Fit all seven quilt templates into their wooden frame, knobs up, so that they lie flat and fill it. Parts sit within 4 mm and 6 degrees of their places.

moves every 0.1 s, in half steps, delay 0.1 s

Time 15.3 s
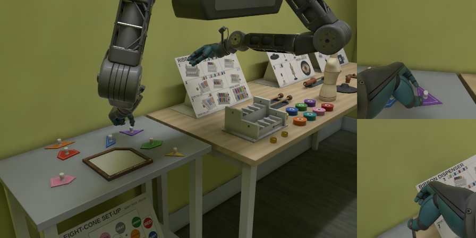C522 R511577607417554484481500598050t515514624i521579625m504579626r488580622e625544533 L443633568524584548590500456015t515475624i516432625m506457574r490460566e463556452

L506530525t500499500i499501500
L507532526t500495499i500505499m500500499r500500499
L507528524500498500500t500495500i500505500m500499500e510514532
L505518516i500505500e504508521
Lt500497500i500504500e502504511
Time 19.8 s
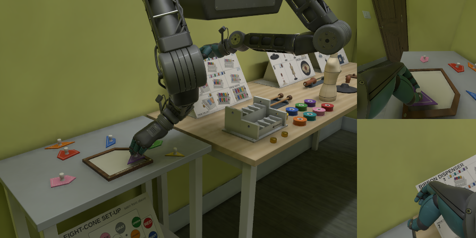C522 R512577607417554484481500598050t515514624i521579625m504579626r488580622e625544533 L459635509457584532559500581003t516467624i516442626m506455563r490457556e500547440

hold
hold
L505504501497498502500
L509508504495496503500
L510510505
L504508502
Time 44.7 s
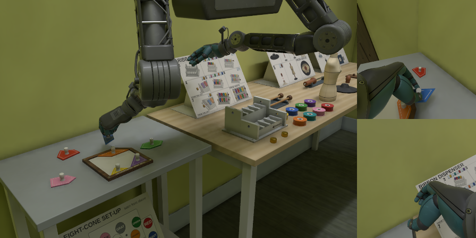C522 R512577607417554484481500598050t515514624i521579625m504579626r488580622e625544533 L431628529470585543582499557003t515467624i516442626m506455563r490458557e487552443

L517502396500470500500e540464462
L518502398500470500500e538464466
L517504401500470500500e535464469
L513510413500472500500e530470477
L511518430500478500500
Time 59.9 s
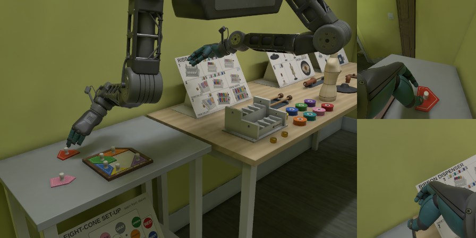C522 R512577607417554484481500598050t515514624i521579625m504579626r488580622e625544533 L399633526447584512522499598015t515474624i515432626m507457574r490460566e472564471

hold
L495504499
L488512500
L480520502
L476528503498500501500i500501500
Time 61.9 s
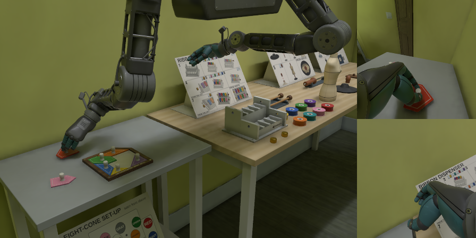C522 R511577607417554484481500598050t515514624i521579625m504579626r488580622e625544533 L392637527447584513523500597003t515467624i517443626m506456569r490460560e467565475

L505448497500510500500m500500497r500499497
L507456496500516500500
L513472494500526500500m500500497r500499498
L520488495500534500500
L522496494501540502500m500499498r500499499e496476432
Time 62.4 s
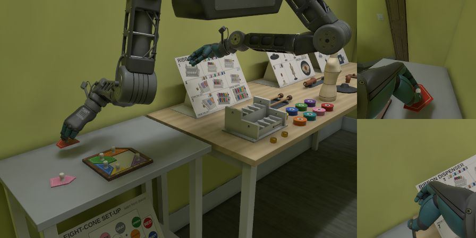C522 R512577607417554484481500598050t515514624i521579625m504579626r488580622e625544533 L395628527450584521539500592003t515467624i516443625m507456565r490459557e469562463

L525500494501540502500e491472431
L523500495500540500500
L523500495500542500500t502489497m500499499r500499499
L522500494500542500500
L521500492500542500500
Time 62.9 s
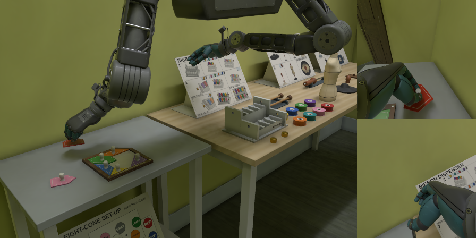C522 R512577607417554484481500598050t515514624i521579625m504579626r488580622e625544533 L401628526460584538569500573004t515467624i516443625m507455563r490457556e466554447

L520500495500540500500
L521500496502540499500e470456450
L523500495502542499500e465454454
L519500493500542500500e464452456
L520500495500542500500e467454464
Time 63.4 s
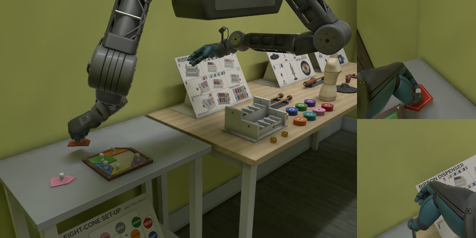C522 R512577607417554484481500598050t515514624i521579625m504579626r488580622e625544533 L407628525476584549590500544004t515467624i516443625m507454563r490457556e459544435

L521500496500540500500e464454468
L521500496500540500500
L520500495500540500500
L520500495502542499500
L519500496502542499500
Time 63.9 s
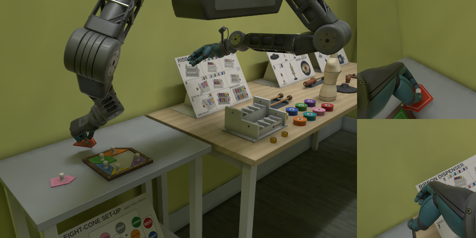C522 R512577607417554484481500598050t515514624i521579625m504579626r488580622e625544533 L413628524495584555599499510004t515467624i516443625m507454563r490457556e451533429

L519500496500542500500e465462488
L521500496500540500500e467466492
L521500496500540500500e473470493
L521500496502540499500e480474494
L520500498500542500500e493482492
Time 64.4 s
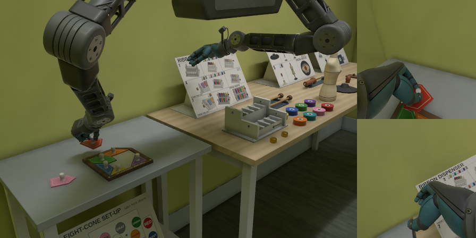C522 R512577607417554484481500598050t515514624i521579625m504579626r488580622e625544533 L418628523514583553597499475004t515467624i516443625m507454563r490457556e444525427

L518500499500542500500e510492489
L520500498500542500500
L521500499500540500500
L521500499500540500500
L521500499500540500500
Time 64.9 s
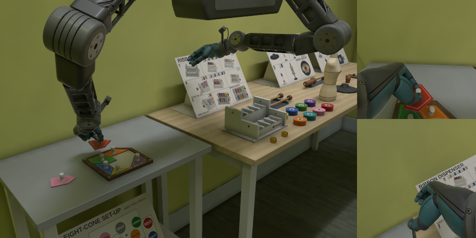C522 R511577607417554484481500598050t515514624i521579625m504579626r488580622e625544533 L424628522532583545582499443004t515467624i516443625m507454563r490457556e447525425

L521500496500540500500
L521500499500542500500
L519500500500542500500
L519498500500540500500
L522500498499540498500
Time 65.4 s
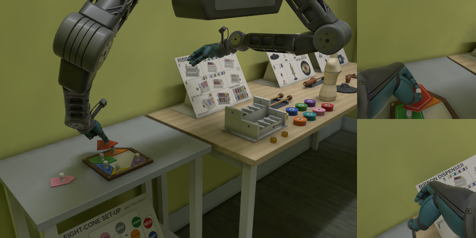C522 R512577607417554484481500598050t515514624i521579625m504579626r488580622e625544533 L430628521546583531557499418004t515467624i516443625m507454563r490457556e449528426

L523500500499542498500e481508514
L522500501500542500500e480508517
L522500501500540500500e475506517
L523500500500540500500e470504520
L521500499499540498500t502488496i501510497e470506520
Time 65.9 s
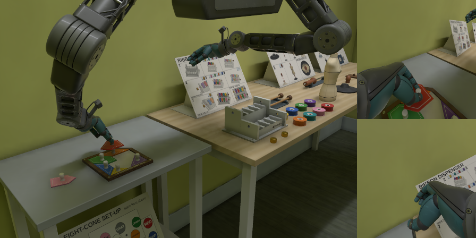C522 R512577607417554484481500598050t515514624i521579625m504579626r488580622e625544533 L436628520554583513525499403004t515467624i516443625m507454563r490457556e443530430

L522500498499542498500e472506524
L523500500500542500500
L523500500500542500500
L524500502498540501500
L524500502498540501500
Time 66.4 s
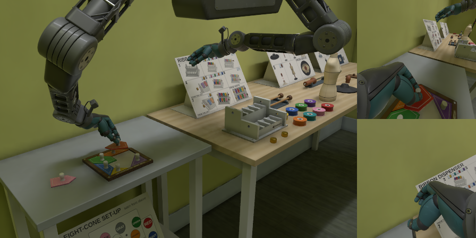C522 R512577607417554484481500598050t515514624i521579625m504579626r488580622e625544533 L442628519555583493490498401003t516466624i516441626m507454563r490457556e437531436

L523502500500538500500
L519508500499534498500
L516518500499528498500
L513526502500520500500t501490497i502512496
L507532500500510500500
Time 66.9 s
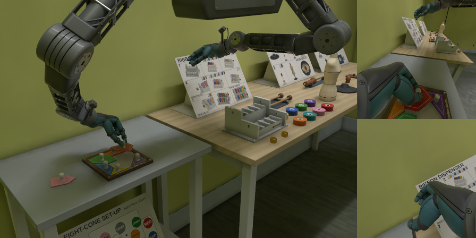C522 R512577607417554484481500598050t515514624i521579625m504579626r488580622e625544533 L447632519551583478463498407003t516466624i516441626m507454563r490457556e434536443

L503530501
L500524500
L498514501
hold
L500502500
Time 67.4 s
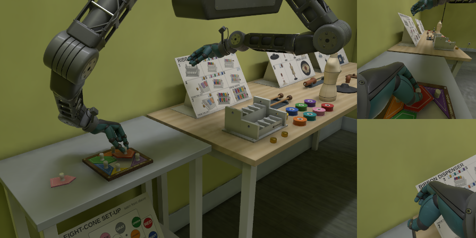C522 R512577607417554484481500598050t515514624i521579625m504579626r488580622e625544533 L447636519551583477462498407003t516466624i516441626m507454563r490457556e435539446

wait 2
L500500500504500500500
L497498499511500498500
L497500499514498496500
L497500499511498495500
L499502498507498496500
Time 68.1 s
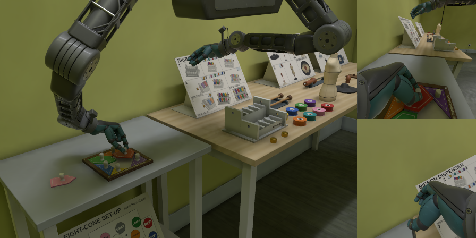C522 R512577607417554484481500598050t515514624i521579625m504579626r488580622e625544533 L446636519553583484463506407003t516466624i516441626m507454563r490457556e437540445

L500502500
hold
hold
hold
L498502501
L498504501
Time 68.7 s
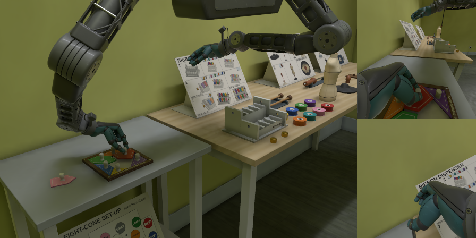C522 R512577607417554484481500598050t515514624i521579625m504579626r488580622e625544533 L446636519554583485464507407003t516466624i516441626m507454563r490457556e438541446

L498506501
L499508498
L500506500t500491497
L500506500
L499504503
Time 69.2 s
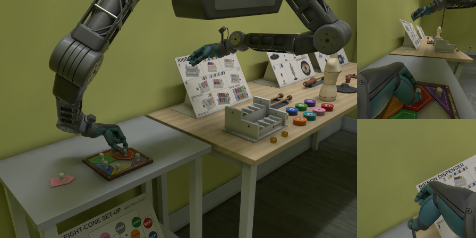C522 R512577607417554484481500598050t515514624i521579625m504579626r488580622e625544533 L446638519554583485464507407003t515466624i516442626m507454563r490457556e438542446

L499502503
hold
L501502502t501492498i502509497
Lt500497499i500503499
Lt500501500i500499500
Lt499503500i499497500
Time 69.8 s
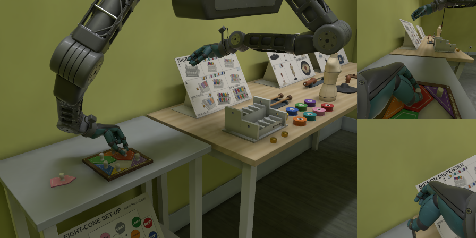C522 R512577607417554484481500598050t515514624i521579625m504579626r488580622e625544533 L446639520554583485464507407005t516468624i516441626m507454563r490457556e438542447

Lt499505500i499495500
Lt500506500i499492499m500502504r500502504
Lt500503500i500495499m500501504r500501505
Lt500500501i500498500m500500505r500501506
Lt500499500m500500503r500501506
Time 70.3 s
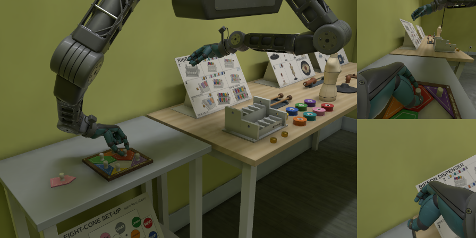C522 R512577607417554484481500598050t515514624i521579625m504579626r488580622e625544533 L446639520554583485464507407014t515473624i515434625m507456567r490458561e438542447

Lt500499500m500502505
Lm500502504r500501503
Lm500501504
hold
hold
L499488498t500502500i500498500m499499501
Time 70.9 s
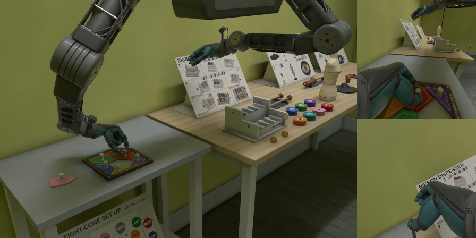C522 R512577607417554484481500598050t515514624i521579625m504579626r488580622e625544533 L446639520554583485464507407011t515472624i515434626m507458573r490460566e438542447

L499476498
L495462496t500502500e494478478
L488458491
L472468477498498501500
L452482464498494501500
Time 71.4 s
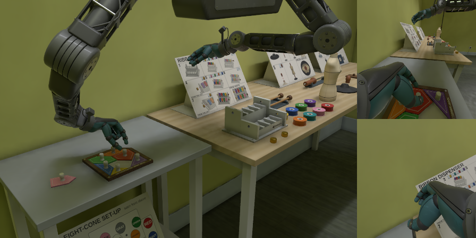C522 R512577607417554484481500598050t515514624i521579625m504579626r488580622e625544533 L444631518554583485464507407015t515474624i515432626m506457574r490460566e436537442

L431494448498490501500
L419498439498488501500
L408500434497488502500
L408500434498490504500e491488496
L408502434497490502500e492494502
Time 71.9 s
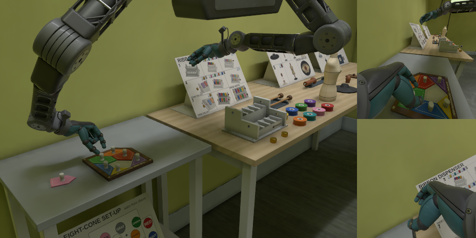C522 R512577607417554484481500598050t515514624i521579625m504579626r488580622e625544533 L423630503553584489473505404015t515474624i515432626m506457574r490460566e433532440

L412504432497488502500e491500508
L408506434495488503500e484504517
L410508436495488503500e483508526
L417510440497490502500
L429512449497492502500
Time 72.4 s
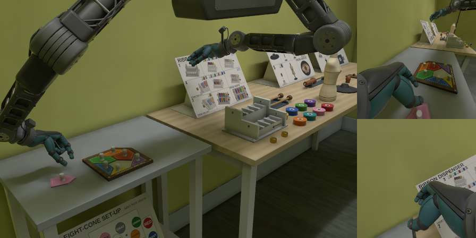C522 R512577607417554484481500598050t515514624i521579625m504579626r488580622e625544533 L399631486553585493483502401015t515475624i515432626m506457574r490460566e429533445

L449512463497494502500
L468508478
L486504488
L495502496
hold
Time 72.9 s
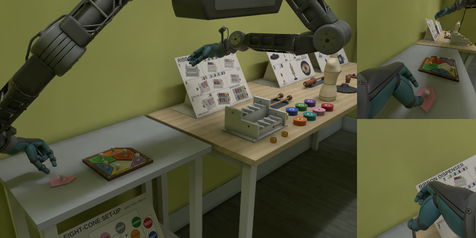C522 R512577607417554484481500598050t515514624i521579625m504579626r488580622e625544533 L393633482552585493485500401015t515475624i515432626m506457574r490460566e427535451

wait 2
L504504500
L512510500
L522520501
L529526501500498500500i500501500
L532526502t500495499i500505499
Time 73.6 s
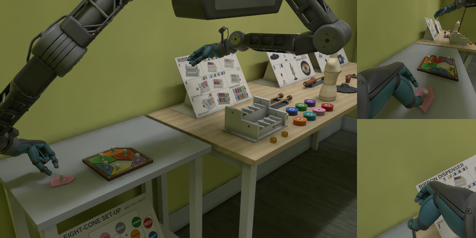C522 R512577607417554484481500598050t515514624i521579625m504579626r488580622e625544533 L396636482552585492485500401015t515475624i515432626m506457574r490460566e428537450

L529524501t500495500i500505500
L517516501i500505500
Lt500498500i500504500
Lt500497500i500505500
Lt500497500i500505500
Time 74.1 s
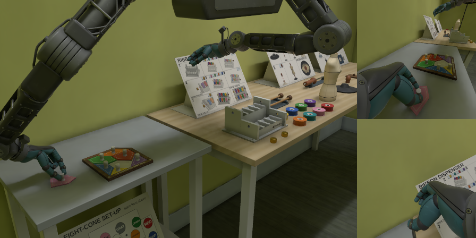C522 R512577607417554484481500598050t515514624i521579625m504579626r488580622e625544533 L401640482552585493486500401007t515469624i516439625m506457574r490460566e430538450

Lt500497500i501505500
Lt500499500i500502499
Lt500495499i501506498m500500499r500500499
Lt501490497i501509496m501500497r500500497
Lt501489496i502510496
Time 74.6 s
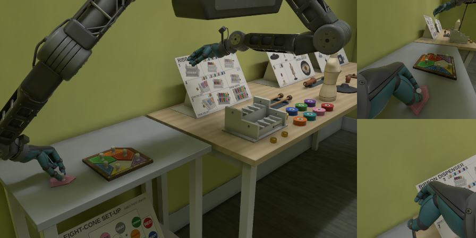C522 R512577607417554484481500598050t515514624i521579625m504579626r488580622e625544533 L401640482552585493486500401003t515468624i516442625m506457573r490460564e430538450

Lt501488497i502511497m500500497r500500497
Lt501489497m500500497r500500497e490490499
L503500501m500500497e480484498
Lm500500497r500500497e477478500
Le478482502
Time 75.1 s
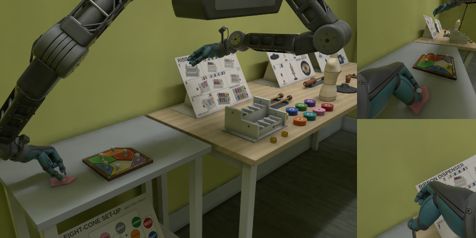C522 R511577607417554484481500598050t515514624i521579625m504579626r488580622e625544533 L401640482552585493486500401003t515467624i516442626m507456568r490460560e428535450

Lm500500497r500499497e479482504
Le480484505
Lm500500497e481484507
Lm500499498r500499499e481486507
L502500499e481486507
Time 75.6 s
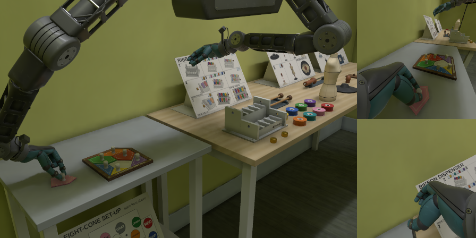C522 R512577607417554484481500598050t515514624i521579625m504579626r488580622e625544533 L401640482552585493486500401003t515467624i516442626m507456564r490459557e423531451

L502494499e482482501
L500482500m500499499r500499499
L500466500502498499500
L502452499500496500500
L505448501499492498500
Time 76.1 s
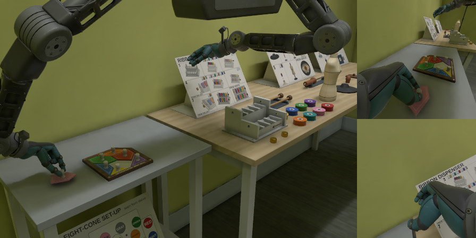C522 R512577607417554484481500598050t515514624i521579625m504579626r488580622e625544533 L401634482552585493487500401004t515467624i516442626m507455563r490457556e419523447

L510456505499484498500
L516472507502474499500
L522486505502466499500
L523496507502462499500
L524500509502460499500
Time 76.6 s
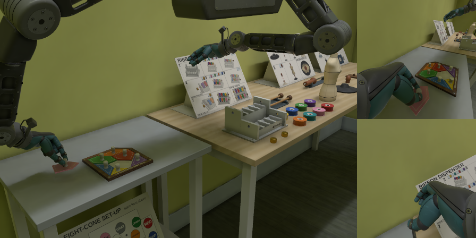C522 R512577607417554484481500598050t515514624i521579625m504579626r488580622e625544533 L405627484553585505510500400004t515467624i516442626m507454563r490457556e418510440

L524500509500460500500
L524500509500460500500
L522500510500458500500
L524500509500458500500
L526500508500460500500
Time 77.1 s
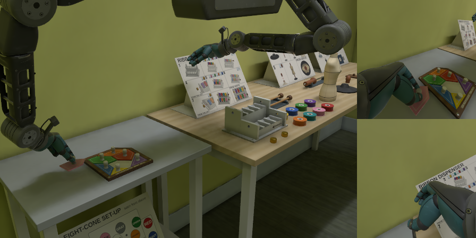C522 R512577607417554484481500598050t515514624i521579625m504579626r488580622e625544533 L411627487548585523544500410004t515467624i516442626m507454563r490457556e419504437

L524500509500460500500
L524500509502460499500e507488489
L525498511502460499500e506494491
L525498511500460500500e506496491
L525500511500458500500e508500493
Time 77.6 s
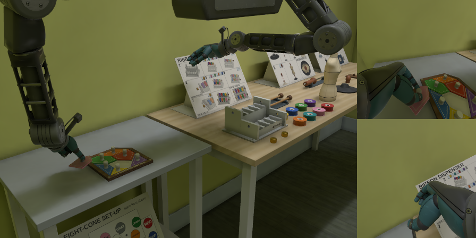C522 R512577607417554484481500598050t515514624i521579625m504579626r488580622e625544533 L417627489537585538571500430004t515467624i516442626m507454563r490457556e420501434

L526502508500458500500e509506492
L523500512500460500500t502489497e511506491
L525500511500460500500e510514494
L525500511500458500500
L525500511500458500500
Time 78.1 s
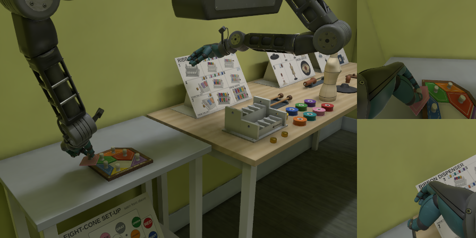C522 R511577607417554484481500598050t515514624i521579625m504579626r488580622e625544533 L422627492522585549591500459004t516467624i516442626m507454563r490457556e423504432

L525500511500460500500
L525500511500460500500
L525500511500460500500
L526500512500460500500
L524498513500460500500
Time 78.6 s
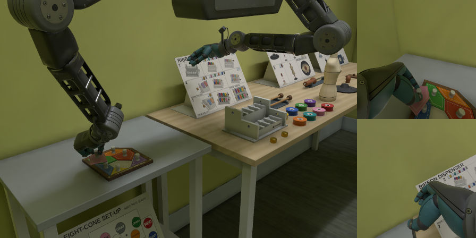C522 R512577607417554484481500598050t515514624i521579625m504579626r488580622e625544533 L428627495504585553600500492004t516467624i516442626m507454563r490457556e432511427

L524498513500460500500
L526500512500460500500
L526500512500460500500
L526500512500460500500
L524500513500460500500
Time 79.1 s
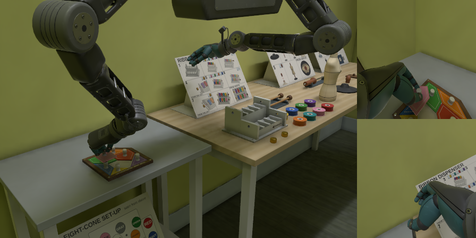C522 R512577607417554484481500598050t515514624i521579625m504579626r488580622e625544533 L434627498486585551596500527004t516467624i516442626m507454563r490457556e445521424

L524500513500460500500
L524500513500460500500
L524500513500460500500
L525500515500460500500
L524500513500460500500
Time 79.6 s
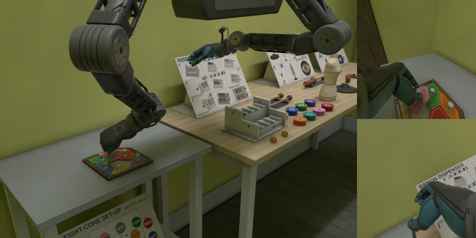C522 R512577607417554484481500598050t515514624i521579625m504579626r488580622e625544533 L440627501469585543581500558004t516467624i516442626m507454563r490457556e461533425

L523500512500460500500
L522502513500460500500
L520508514500464500500
L516518511500472500500
L510526505500482500500
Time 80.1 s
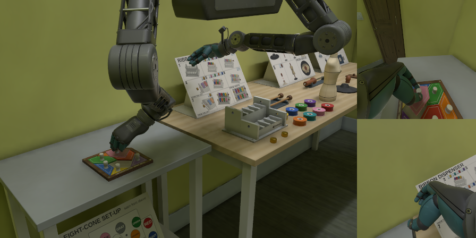C522 R512577607417554484481500598050t515514624i521579625m504579626r488580622e625544533 L445629503458585531559500580004t516467624i516442626m507454563r490457556e476544432

L505532501500490500500
L503530501
L501524502
L500514500
L500506500
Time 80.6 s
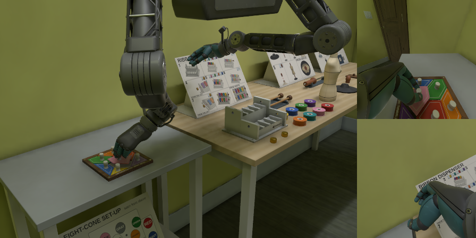C522 R512577607417554484481500598050t515514624i521579625m504579626r488580622e625544533 L446635504456585530556500583004t516467624i516442626m507454563r490457556e479547436

hold
hold
L503504498496498500500
L504508495491496501500
L503508498494496501500
hold
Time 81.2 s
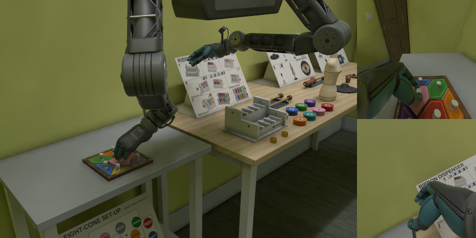C522 R512577607417554484481500598050t515514624i521579625m504579626r488580622e625544533 L447637503456586526555503584004t516467624i516442626m507454563r490457556e480549438

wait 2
L500500500
hold
L500502500
L500504500
L500506500
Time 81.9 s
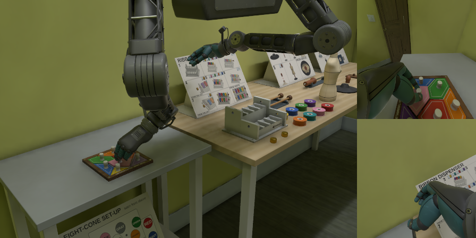C522 R512577607417554484481500598050t515514624i521579625m504579626r488580622e625544533 L446637503455586526554503584004t516467624i516442626m507454563r490457556e480549438

L500508500
L500506500
L500506500
hold
Lt501494498i500505498
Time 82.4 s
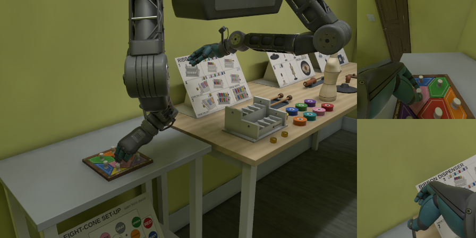C522 R512577607417554484481500598050t515514624i521579625m504579626r488580622e625544533 L446639503455586526554503584004t516467624i516442626m507454563r490457556e480549439

L502502499t499500500i500500501
Lt500502500i500498500
Lt500504500i500496500
L500500500t500506500i499492499m500500502r500501503
Li499493499m500502507r500501505
Lt499501500i499496499m500501504r500501506
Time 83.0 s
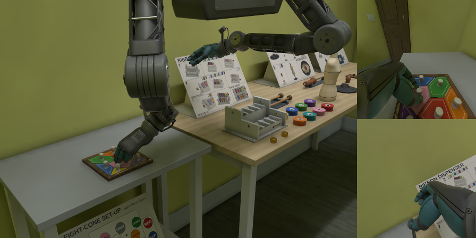C522 R512577607417554484481500598050t515514624i521579625m504579626r488580622e625544533 L447639503455586526554503584013t515473624i515435626m507455566r490458558e481549439

Lt500499500m500501506r500501506
Lm500500505r500501505
Lt500499500i500501500m499500505
hold
Lm500500502r500500501
